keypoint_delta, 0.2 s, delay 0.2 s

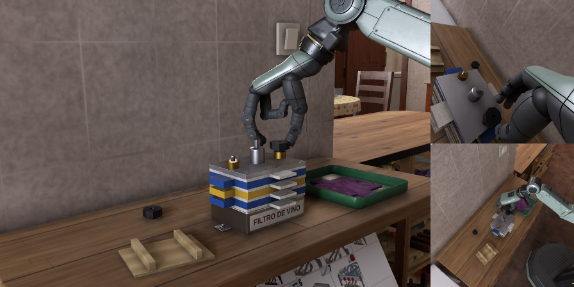R 108 149 798, 0 100 1, -91 -1 41, 37, tips 9 31 147, 31 86 150, 8 87 150, -14 48 80. Camera 286, -1 19 98, 100 3 0

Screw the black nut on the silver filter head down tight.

R507501484512501520489501479t510494502i500500500m500500500r500500500
